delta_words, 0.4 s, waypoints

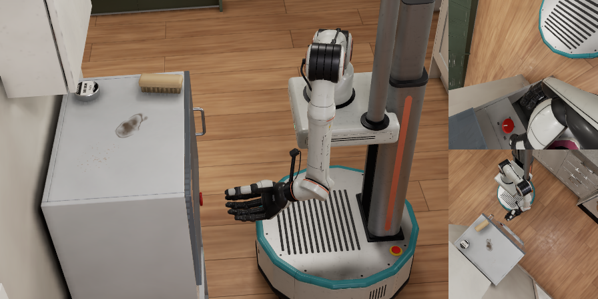R -59 1605 1524, -100 0 -6, -3 87 49, 78, tips 21 17 176, 30 116 178, 6 116 178, -18 117 173, -39 120 155. Camera 2332, -3 68 74, 100 5 0

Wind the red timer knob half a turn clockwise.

done
